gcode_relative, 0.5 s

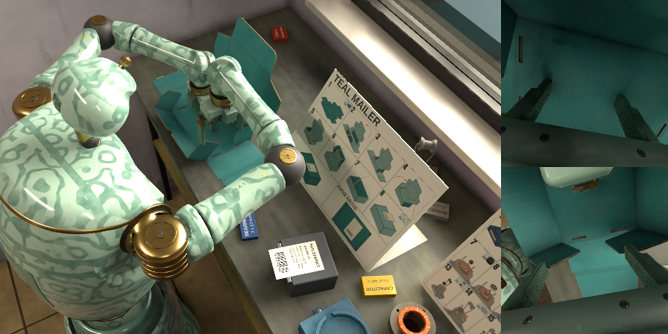R 460 21 97, -9 2 -100, 98 -19 -9, 106. L 509 156 15, 1 0 -100, -20 -98 0, 87. Base. Camera -88 -685 1116, 41 44 -80, 73 -68 0

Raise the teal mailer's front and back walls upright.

T1 G91 G1 X20.5 Y-3.7 Z0.5 A-1.1 B-5.2 C-0.1 S106.4
T2 G91 G1 X0.0 Y0.0 Z0.0 A0.0 B0.0 C0.0 S90.0
